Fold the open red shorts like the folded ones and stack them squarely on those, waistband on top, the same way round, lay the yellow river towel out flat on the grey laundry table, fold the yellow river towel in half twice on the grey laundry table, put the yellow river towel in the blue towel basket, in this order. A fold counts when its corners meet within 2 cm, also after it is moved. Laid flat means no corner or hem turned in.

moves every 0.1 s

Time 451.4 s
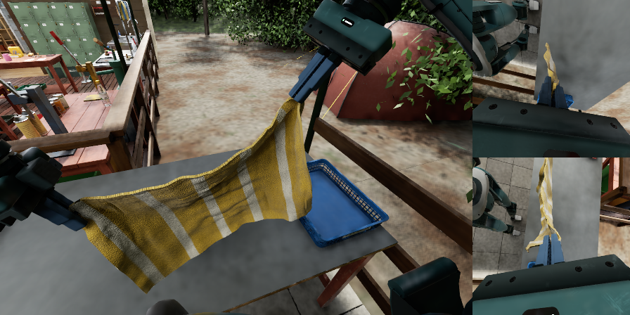C538 R521534331447584496448470580003e603532303 L428576301533594505472505596003e363535240 E482538

R503513494493507497500 L491490492497500505500
R503514494493507497500 L491491492497500504500
R503514494493507497500 L492491493497501504500
R503514494493506498500 L492491493497500504500
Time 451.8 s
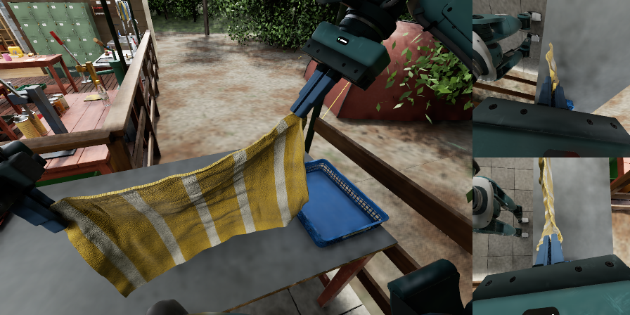C538 R522540328449586493455481587003e605534302 L424572297527596501472507596003e363533239 E482538

R503513494493506498500 L493492494497500505500
R502513494494506498500 L493492494497500504500
R502513494494506498500 L493492494497500504500
R502513494494506498500 L493493494497500504500e501492499
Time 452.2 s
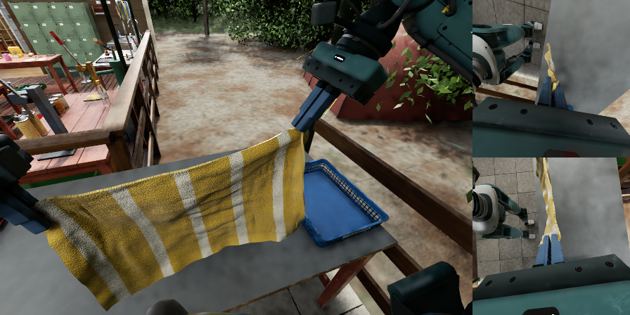C538 R523546326451586489463490592003e607536300 L421569295521598497472509596003e364531239 E482538

R502513494494505498500 L495494494497501504500
R501513494494505498500 L495494495497501504500
R501512494495505498500 L495494495498500503500
R501512494495505498500 L495494496498500503500
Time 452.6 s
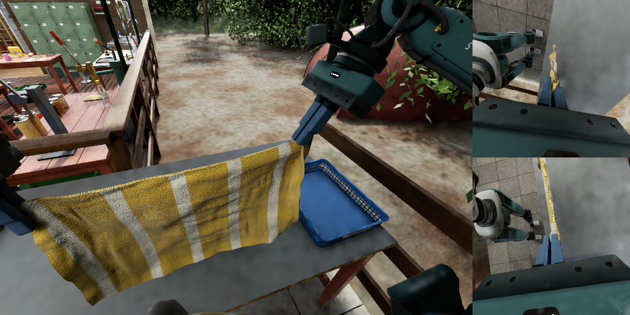C538 R524551323452587486470499595003e608537298 L419566293516599494472510595003e364528239 E482538

R501511495495504498500 L496495495498500503500
R501510495495504498500 L497495496498500503500
R501510495496504498500 L497496497498500502500
R501510495496504498500 L497496497498500502500
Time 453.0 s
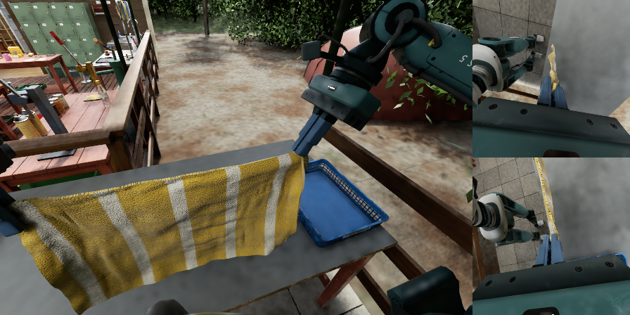C538 R524556321453587483475506597003e609539297 L418565291512599491472512595003e365527239 E482538

R501508496497503499500 L497496497498500502500
R500505498
L499499499
hold
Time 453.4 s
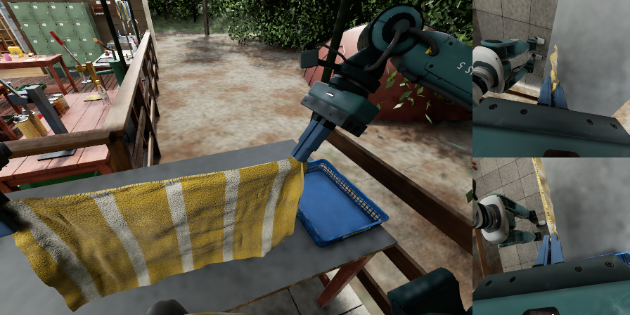C538 R524558320453586482477508597003e610539296 L417564290510599490472513595003e365526240 E482538

hold
hold
hold
hold
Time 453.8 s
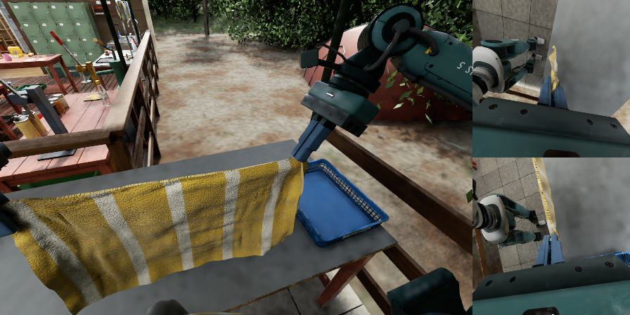C538 R524558320453586482477508597003e610539296 L417564290510599490472513595003e365527240 E482538

hold
hold
hold
hold
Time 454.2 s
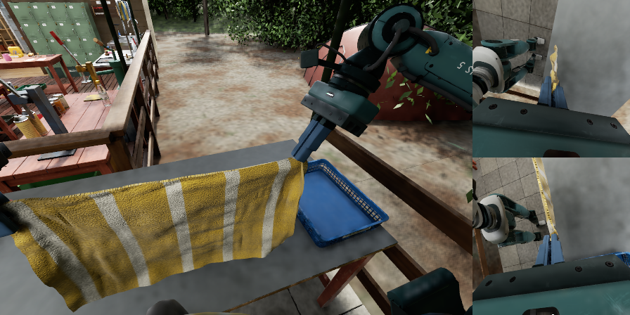C538 R524558320453586482477508597003e610539296 L417564290510599490472513595003e365527240 E482538

hold
E510508
E532525
E558545
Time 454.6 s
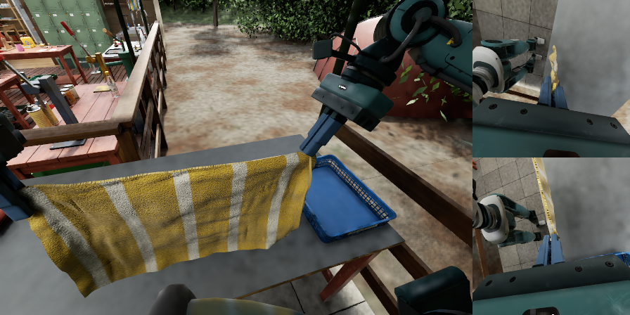C541 R530557318452586485484508598003e614538289 L421563296510599489478513597003e366525249 E486541

E570555
E560547
hold
hold
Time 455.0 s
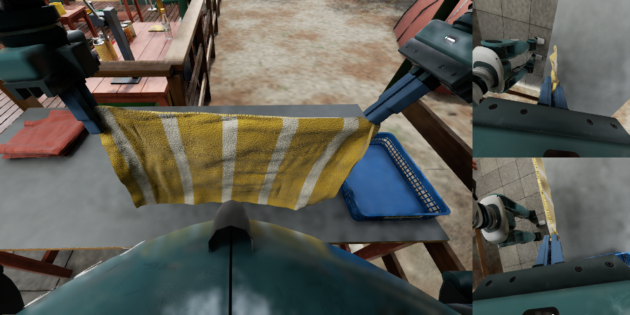C552 R548553310450586496506508600003e624535262 L438559312507599487500513599003e373522278 E499551

hold
hold
hold
hold
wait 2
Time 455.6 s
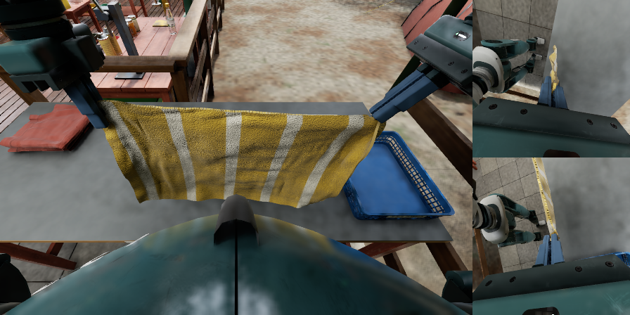C552 R550553309450586497508508599003e625534260 L439559313507599487502513599003e374522280 E500552

hold
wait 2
R501500496498501500500 L500500497499500500500
R501500493496501500500 L500501493498500501500
R500500490495501500500 L500501490497500501500
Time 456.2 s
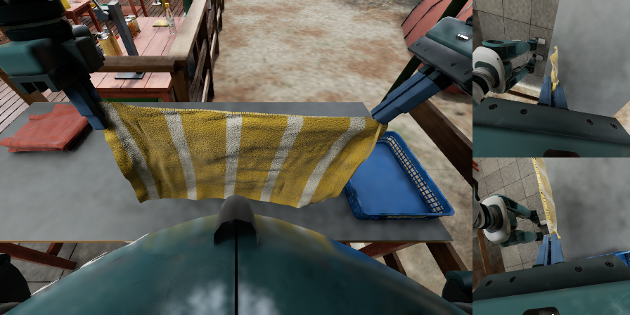C552 R550553308450586495508510599003e625535259 L439559312506599486502514599003e374522280 E500552

R500501489495501499500e501496496 L500501489496500501500
R500501488495501499500 L500501488496500501500
R500501487495501500500 L500502487496500501500
R500501485494501500500 L500502486495500501500
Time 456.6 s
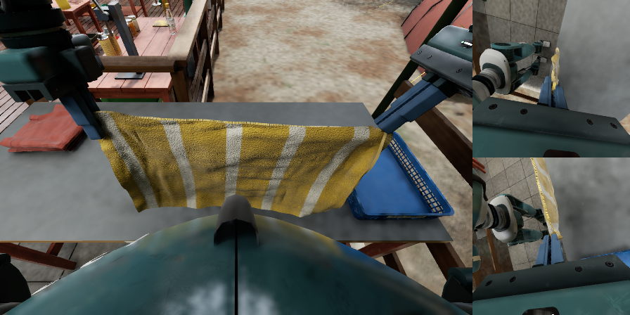C552 R550554303450586490510517598003e626534257 L439560307505598481502519598003e374522280 E500552

R500501484493501500500 L500501485495501501500
R500501484492501500500 L500501484494501501500
R500501484492501500500 L500501484494500501500
R500501484493501500500 L500502484494500501500
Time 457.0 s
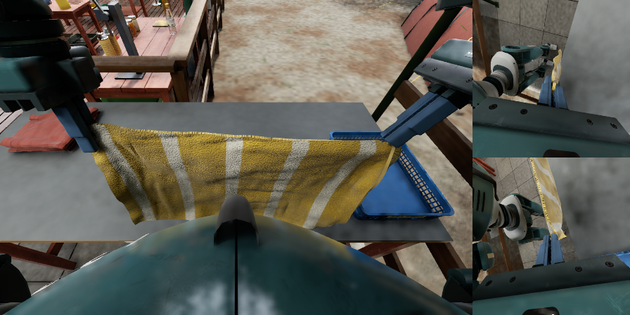C552 R550554297450585483511526596003e626535255 L439560301503597474502526597003e373523279 E500552

R500501483493501500500 L500502484495500501500
R500501483493501500500 L500502484495500501500
R500501484493501499500 L500501484495500501500
R500501485493501499500 L500501485494500501500
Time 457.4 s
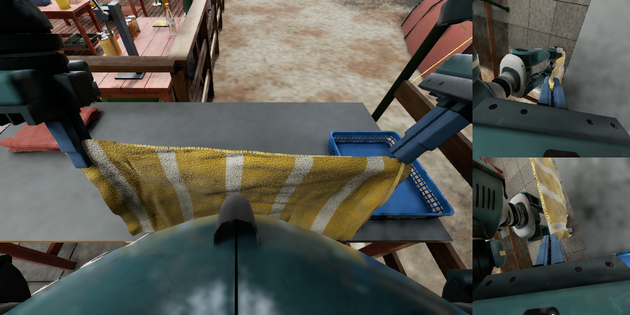C552 R550555290449582475513536592003e627535252 L439561294502595467502533595003e372523279 E500552

R500501487493501500500 L500501486495501501500
R500501488494500500500 L500501488495501501500
R500501488495500500500 L500501489496500501500e498498497
R500500490496501500500 L500501490497500501500
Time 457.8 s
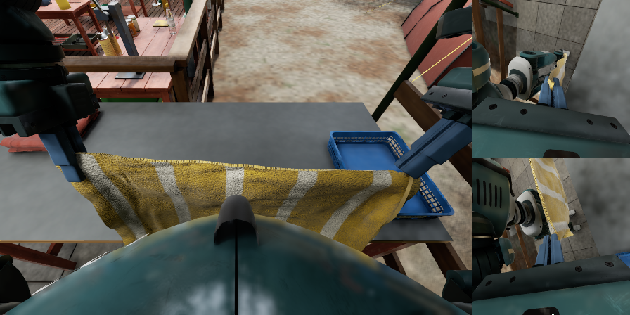C552 R549555284449580468514544589003e627536250 L439562289500592461502539592003e372523278 E500552

R500500492496501500500 L500501492497500501500
R500500495 L500500495
hold
hold
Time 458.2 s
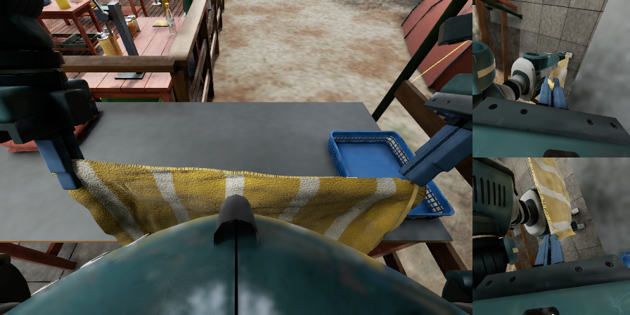C552 R549555281449579465515548587003e628536249 L439562286499591458501542591003e372523278 E500552

R500500500
hold
hold
L500501500
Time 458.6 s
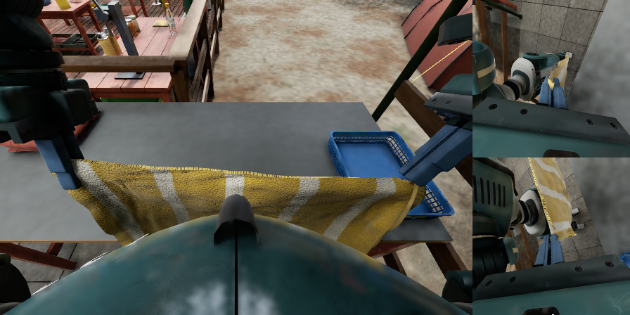C552 R549555281449579465515548587003e628536249 L439562286499591458501542591003e372523278 E500552

R500503500e500502500 L500504500e500503499
R500509500e500508500 L500509500e499508499
R500515500e500515500 L500514500e500515500
R500520500e500520500 L500519500e500521500
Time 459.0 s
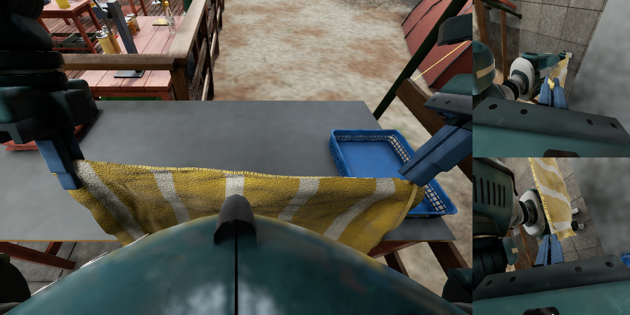C552 R549555281449579465515548587003e628535249 L439562286499591458501542591003e372523278 E500552

R500524500e500524500 L500525500e499525500
R500528500e500524499 L500528500e499525500
R501526500e500523499 L500526500e499524500
R501524500e500522500 L500524500e499523499
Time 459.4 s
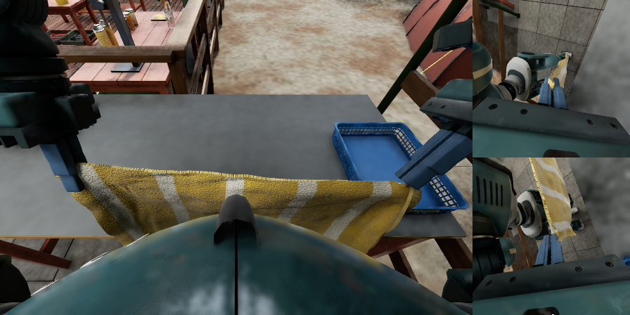C552 R549557281449579465515548587003e628537249 L439563286499591458501542591003e372525278 E500552

R500522500e500522500 L500522500e500522499
R500522500e500523501 L500522500e500523500
R500523500e500523501 L500523500e500524500
R500523500e500523501 L500523500e500523500
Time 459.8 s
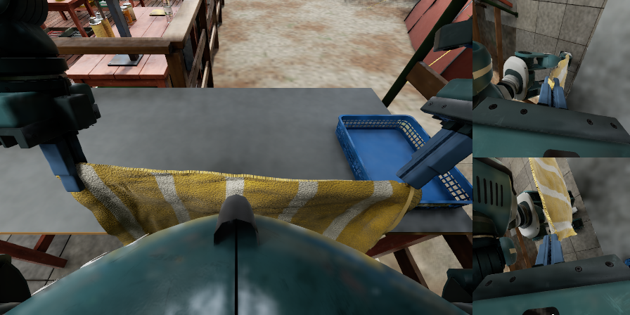C552 R549557281449579465515548587003e628536249 L439563286499591458501542591003e372524278 E500552

R500521500e500523501 L500522500e500522500
R500522500e500522501 L500522500e500522500
R500522500e500521501 L500521500e500522500
R500522500e500522500 L500522500e500523500
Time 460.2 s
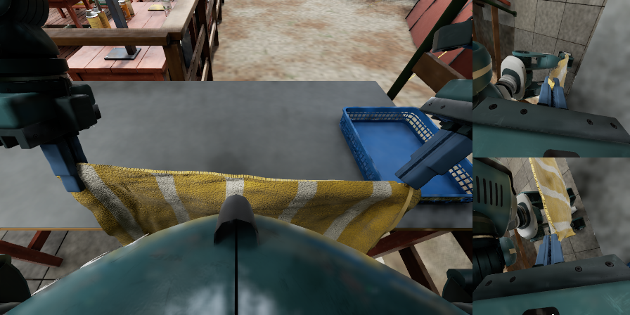C552 R549557281449579465515548587003e628536249 L439563286499591458501542591003e372523278 E500552

R500522500e500523500 L500522500e500523500
R500523500e500523501 L500523500e500523500
R500520500e500522501 L500520500e500522499
R500516500e500522502 L500516500e500520499
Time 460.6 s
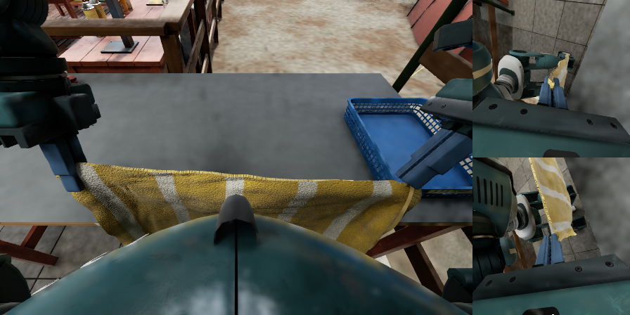C552 R549556281449579465515548587003e628536249 L439563286499591458501542591003e372523278 E500552

R501510500e500515502 L500510500e500514500
hold
R500501500
hold
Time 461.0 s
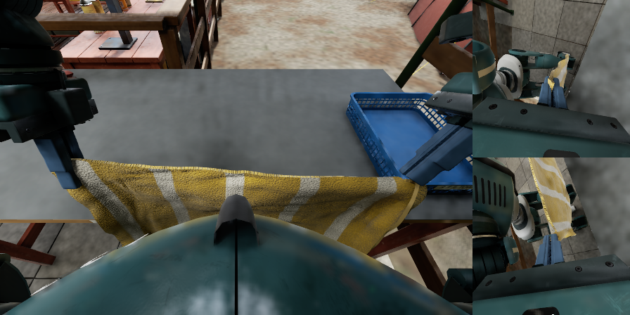C552 R549555281449579466515548587003e628536249 L439562286499591458501542591003e372523278 E500552

hold
hold
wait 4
R500502504 L499502503
R500503508499501499500 L500503507
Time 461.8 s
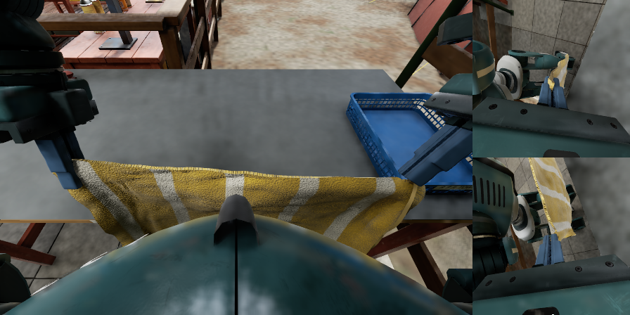C552 R549555282449579466515547587003e627536250 L439562286499591458501542591003e372523278 E500552

R500504510 L500503509
R501504511499501499500 L500503509
R501505511 L500504509
R500505512499502499500 L500504510
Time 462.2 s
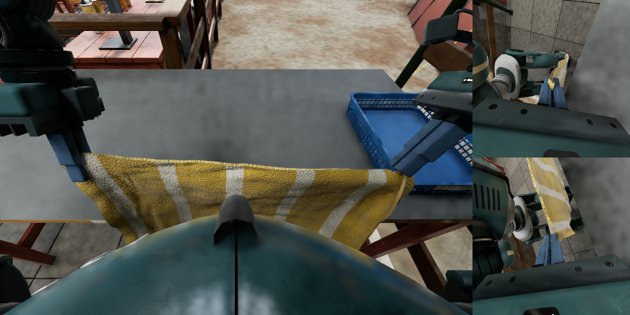C552 R550557286449579465516548586003e627536253 L439563290499591458501542591003e373524280 E500552

R500505513 L500504511
R500506514499502499500 L500505511
R501506515499502499500 L500505512
R500506515499502499500 L500505513
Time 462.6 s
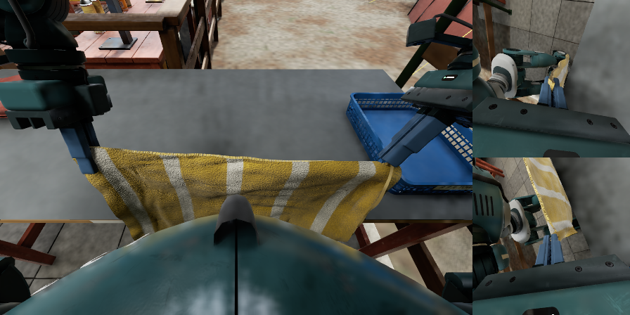C552 R550559292449579465519550585003e626536257 L439565295499591458501542591003e374525282 E500552

R500507516499502499500 L500506514500500499500
R500508516499502499500 L500507514
R501508517498502499500 L500507514
R501508517498502499500 L500506515
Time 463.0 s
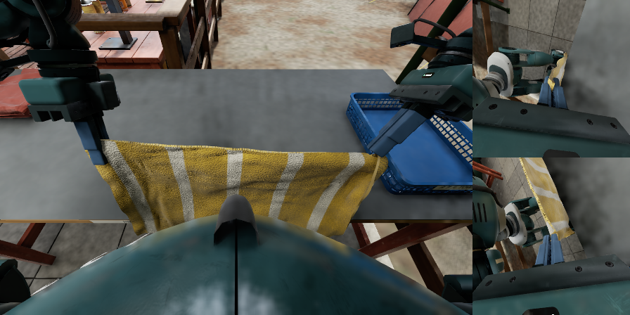C552 R550562299449579465522551583003e624537262 L439568301500591458502542591003e376526285 E500552

R500508518499502499500 L500507515
R500509518499502499500 L500508516
R500509518499503499500 L500508516e506499507
R500510519499503499500 L500508516
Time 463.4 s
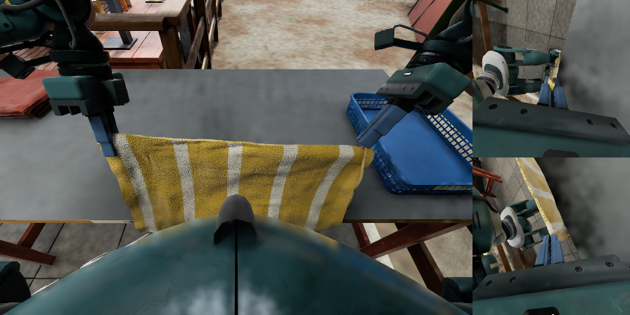C552 R550566307449579465525552581003e622538267 L439571307499591458502542591003e378526288 E500552

R501510519499502499500 L500508516
R500510519498502499500 L500509517
R500510519499504498500e493498511 L500509518501500500500
R500511519499505498500 L500510517502500500500
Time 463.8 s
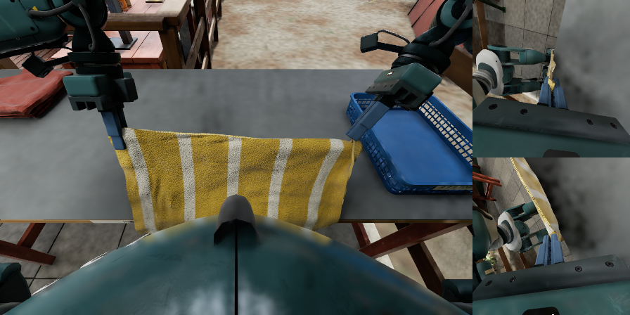C552 R550570315449579466530554579003e620538272 L439575314499591458502542591003e381527291 E500552

R501511519500505499500 L500510517503500500500
R501512519500505499500 L501510518503500500500
R501512519500505498500 L501511518503500500500
R500512519499505498500 L500512517
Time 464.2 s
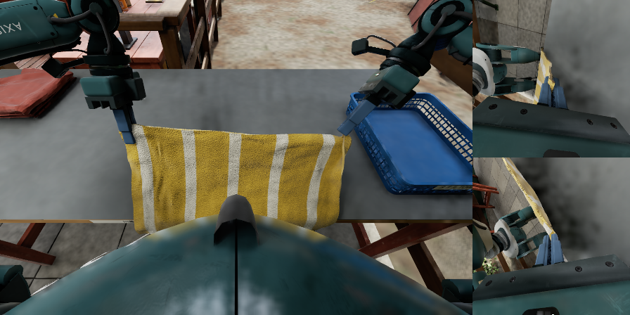C552 R550575323448580469536553577003e617539276 L440579322499592462502538592003e384529294 E500552

R500513519499505499500 L500512517502500500500
R500513519500505499500 L500511517503500500500
R500513518500505499500 L500511517503500500500
R500512518500505499500 L500511517503500499500
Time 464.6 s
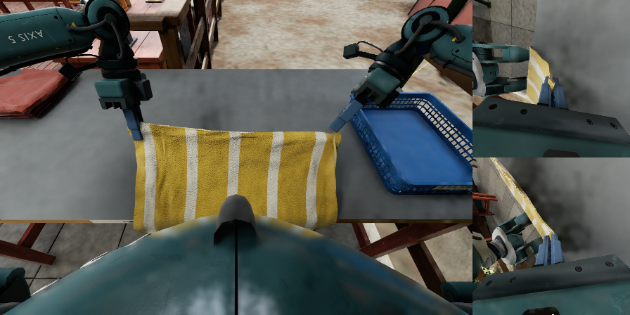C552 R550580331447580472542554573003e615541280 L440584329499594465502535594003e386531296 E500552

R501512518500505498500 L501511517
R501512517499505498500 L500511517502500500500
R500512517499505499500 L500511516503499500500e507500506
R500512517500505499500 L500511516503500500500
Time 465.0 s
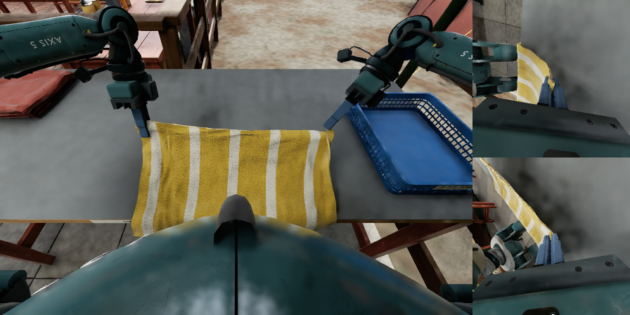C552 R551585339447581475548554569003e612542284 L440589336500595468502532595003e389532299 E500552

R500511517501505499500 L500509516504500500500
R501511516502505500500 L500510515504500500500
R501511515502504500500 L500509514504500500500
R500510515501504500500 L500509514503500500500
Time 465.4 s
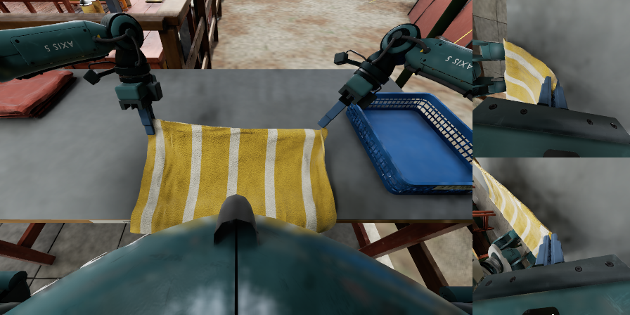C552 R551590346445581480553552567003e609544287 L440593343500596472502528596003e392533301 E500552

R500509515501504500500 L501509514503500500500
R500509514502505499500 L500509513504500500500
R501509513502505499500 L500507512504500500500
R501509512501504500500 L500507512503500500500
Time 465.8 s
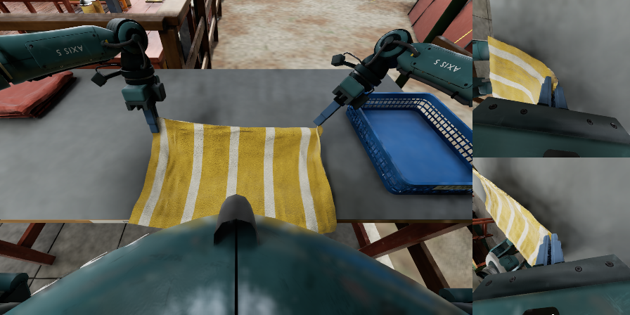C552 R551594352445582485558551564003e607546289 L440597348500597477502523597003e394535303 E500552

R500508512501503500500 L500507512503500500500
R500507511501503500500 L500507511503500500500
R500507510501503500500 L500506509503499500500
R500507510501503500500 L500506509
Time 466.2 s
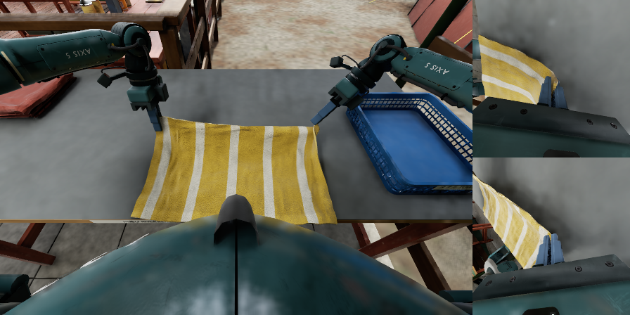C552 R551597356444582488560550562003e605547291 L440599352500598480502520598003e396536304 E500552

R500506509501503500500 L500505509502500500500
R501505507501503500500 L501505508503500500500
R501503504 L500503504502500500500
R500501502 L500501501
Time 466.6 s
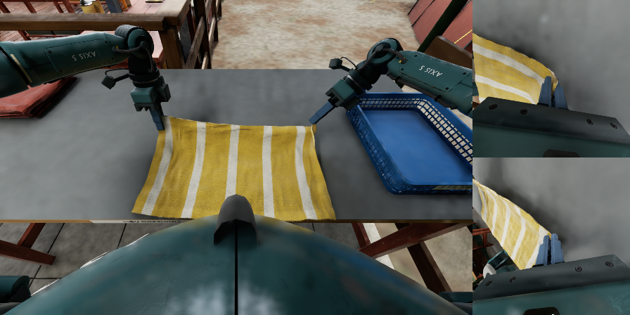C552 R551599360443582491562550561003e603548292 L440602356500599483502517599003e397537305 E500552

hold
hold
hold
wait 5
R500501501499501499500 L500501502
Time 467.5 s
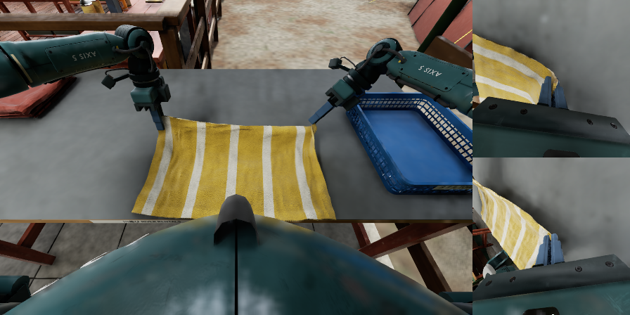C552 R551599360443582491562550561003e603548293 L440602356500599483502517599003e397537305 E500552

R500503503498502498500 L500503503
R500505504498503498500 L500504503
R501505505499504497500 L500505504500500500500
R501505505499504497500 L500505505
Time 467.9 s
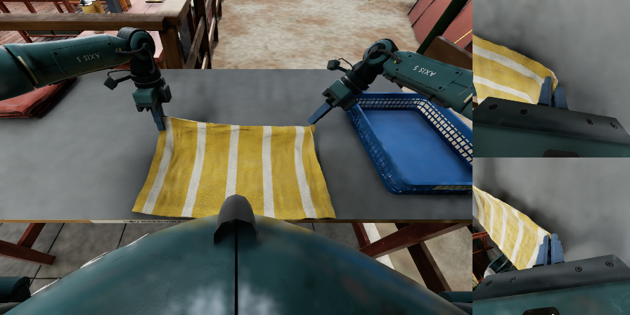C552 R552601362446584492567549556003e602548294 L440603357500598482502518598003e398538305 E500552

R501505505498504497500 L500505505
R501507506498504497500 L500506505499500500500
R501507506498505497500e494497506 L500507506
R501507506497506497500 L500507506
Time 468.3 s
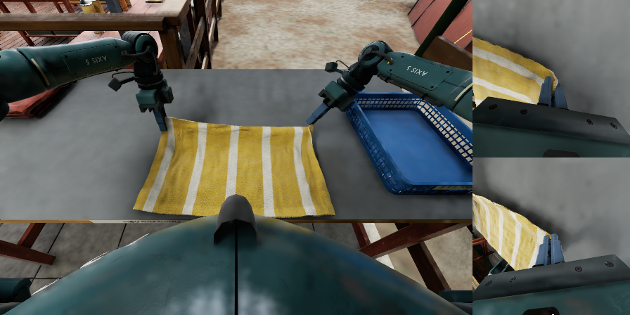C552 R552603364448585492571548551003e600548296 L440606359500598481502519598003e401540307 E500552

R501507507497506496500 L500507506
R501507507498505496500 L500507506
R501507507498505496500 L500507506500500500500
R501507506498505496500 L501506506
